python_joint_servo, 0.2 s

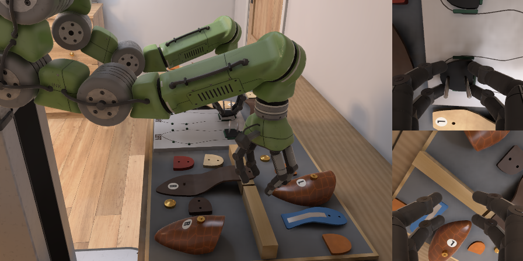R joints 9 -22 88 44 123 144 -18, 481 -258 125, 0 0 -100, -67 74 0, 39, tips 18 -28 146, 18 28 147, -18 28 147, -18 -27 146. L joints 8 -16 61 66 58 -137 46, 487 228 54, 6 -10 -99, -100 -1 -5, 26, tips 18 21 145, 18 -22 146, -18 -23 146, -18 24 146. Torso joints 706. Base. Camera 300 -845 565, 7 87 -48, 100 -7 1
right.servo_j([0.149, -0.376, 1.542, 0.769, 2.143, 2.518, -0.313])
right.gripper.move(0.039)
right.move_thumb(0.018, -0.028, 0.146)
right.move_index(0.018, 0.028, 0.147)
right.move_middle(-0.018, 0.028, 0.147)
right.move_ring(-0.018, -0.027, 0.146)
left.servo_j([0.140, -0.286, 1.056, 1.144, 1.008, -2.383, 0.802])
left.gripper.move(0.026)
left.move_thumb(0.018, 0.021, 0.145)
left.move_index(0.018, -0.022, 0.146)
left.move_middle(-0.018, -0.023, 0.146)
left.move_ring(-0.018, 0.024, 0.146)
torso.move(0.706)
base.move(0.000, 0.000, 0.000)

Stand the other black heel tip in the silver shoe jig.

right.gripper.move(0.040)
right.move_middle(-0.018, 0.027, 0.147)
left.servo_j([0.138, -0.273, 1.049, 1.129, 1.006, -2.384, 0.803])
left.gripper.move(0.011)
left.move_thumb(0.018, 0.017, 0.144)
left.move_index(0.018, -0.012, 0.143)
left.move_middle(-0.018, -0.012, 0.143)
left.move_ring(-0.018, 0.014, 0.143)
